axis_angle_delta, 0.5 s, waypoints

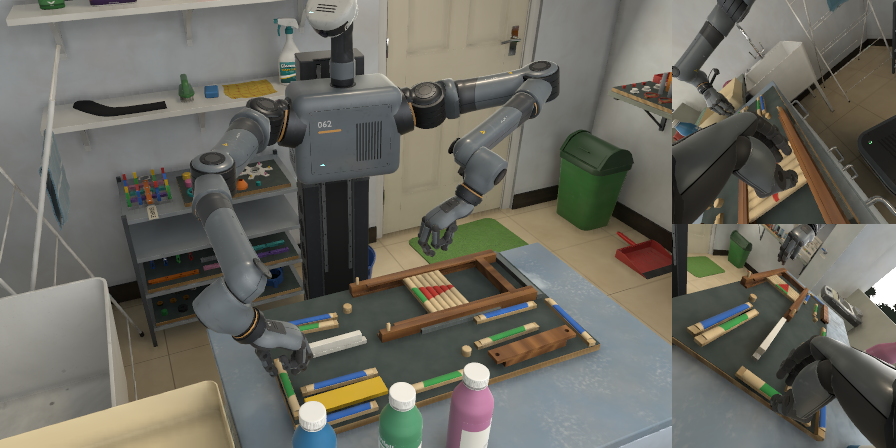R 660 -272 947, 0 -2 -100, -13 99 -2, 22, tips 17 27 123, 25 66 124, 6 66 124, -13 41 66. L 402 140 987, 1 0 -100, -13 99 0, 22, tips 17 -27 124, 25 -66 124, 6 -66 124, -13 -40 66. Base. Camera 1466 -337 1748, -84 18 -52, 23 97 -2

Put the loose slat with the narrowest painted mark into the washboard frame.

right position: 0.1 0.1 -0.5; gripper: 2.2; thumb: 0.0 0.0 0.0; index: 0.0 0.0 0.0; middle: 0.0 -0.1 0.0; ring: 0.0 0.0 0.0
left position: 0.0 0.1 -0.1; rotation: 0.19 0.98 -0.12 0.4; gripper: 1.6; thumb: 0.0 -0.4 0.0; index: 0.0 0.3 0.0; middle: 0.0 0.4 0.0; ring: 0.0 0.0 0.0
base: 0.0 0.0 0.0
